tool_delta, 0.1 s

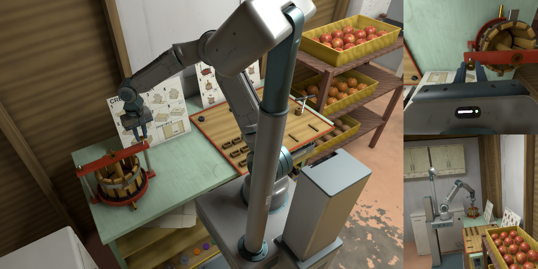R -277 768 846, 0 100 1, -84 0 -55, 21. Base. Camera 1005, -3 67 74, 100 5 0

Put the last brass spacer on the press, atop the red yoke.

R501500502500501500479 B500500500
